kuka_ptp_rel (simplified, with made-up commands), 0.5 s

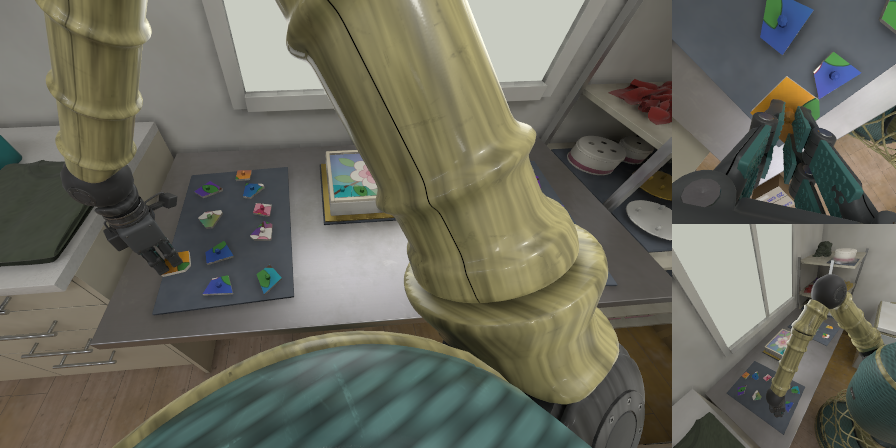R joints 142 -8 33 113 -26 -33 -47, 597 98 906, 1 1 -100, -98 -17 -1, 12. Torso joints 585. Base. Head -32 50. Camera 116 -40 1429, 55 -34 -77, -52 -85 0

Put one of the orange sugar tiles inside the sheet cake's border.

PTP_REL {A1 7.30, A2 3.56, A3 -12.30, A4 9.77, A5 10.24, A6 5.42, A7 17.44}
GRIP(9.2)
